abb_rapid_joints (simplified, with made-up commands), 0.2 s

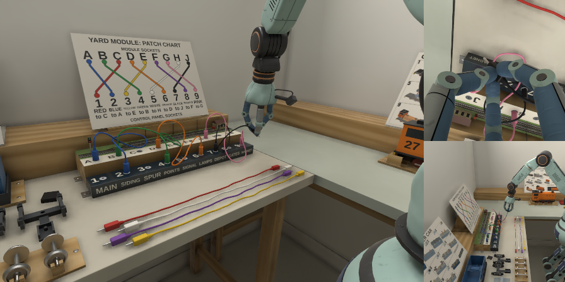R joints 21 26 107 0 29 -98, 470 -196 117, 15 -11 -98, 21 98 -8, 4, tips 0 -5 144, 12 4 146, -11 4 146. Torso joints 271. Base. Camera -39 349 326, 76 -56 -33, -58 -81 4
MoveAbsJ [20.6,26.1,106.8,-0.3,29.1,-98.2], v10, fine, tool0;
g_MoveTo 3.6;
Set_thumb [0.0,-5.1,144.1];
Set_index [11.9,4.4,146.2];
Set_middle [-10.9,4.0,146.3];
Set_torso [271.0];
Set_base [0.0,0.0,0.0];

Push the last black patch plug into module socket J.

MoveAbsJ [22.6,26.3,103.8,8.4,32.3,-104.3], v200, fine, tool0;
g_MoveTo 0.0;
Set_thumb [0.0,-1.6,142.0];
Set_index [-2.0,0.3,139.2];
Set_middle [3.0,-1.0,138.4];
Set_base [0.1,0.0,0.0];
